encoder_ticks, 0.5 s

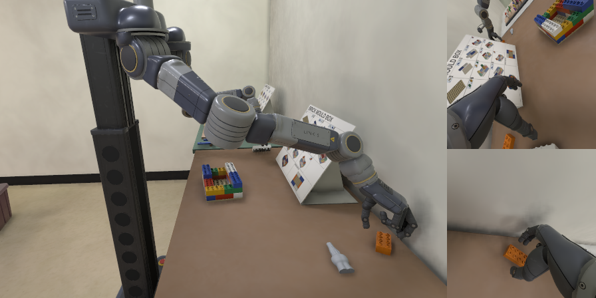R joints 34 63 -88 42 38 -46 56, 679 -348 49, 0 0 -100, 88 -47 0, 58, tips 15 10 124, 24 83 125, 7 84 125, -10 40 66, -22 39 59. L joints 80 42 -77 89 75 -80 -78, 438 290 97, 14 4 -99, -27 96 0, 96, tips 15 13 123, 24 -105 124, 6 -106 125, -10 -40 66, -21 -39 59. Torso joints 639. Base. Camera 293 -917 465, -2 95 -32, 100 1 -3
2440,2768,1047,2527,2482,1528,2686,58,15,10,124,24,83,125,7,84,125,-10,40,66,-22,39,59,2956,2524,1167,3057,2898,1132,1158,96,15,13,123,24,-105,124,6,-106,125,-10,-40,66,-21,-39,59,639,0,0,2048

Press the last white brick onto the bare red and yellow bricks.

2439,2768,1047,2527,2482,1528,2686,58,15,10,124,24,83,125,7,84,125,-10,40,67,-21,39,58,3041,2416,1129,3159,2683,1252,1358,96,15,13,123,24,-105,124,6,-106,125,-10,-40,66,-21,-39,60,639,0,0,2048
